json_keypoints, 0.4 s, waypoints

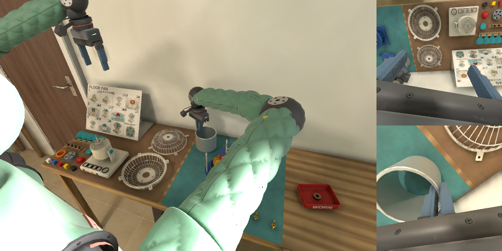R 849 137 883, 0 1 -100, 31 95 1, 6. L 517 350 1334, 0 0 -100, 8 100 0, 110. Base. Camera 108 -363 1571, 64 49 -59, 56 -82 -8
{"right": {"points": [848.8, 136.0, 1003.2, 844.9, 124.3, 883.2, 852.9, 149.0, 883.3]}, "left": {"points": [517.2, 350.4, 1453.5, 522.2, 414.8, 1333.3, 512.4, 285.2, 1333.7]}, "base": [0.0, 0.0, 0.000]}

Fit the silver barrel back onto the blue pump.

{"right": {"points": [802.2, 86.5, 1151.6, 799.2, 76.9, 1031.6, 805.4, 95.9, 1031.6]}, "left": {"points": [515.9, 349.8, 1454.1, 521.1, 414.3, 1334.0, 511.2, 284.6, 1334.3]}}
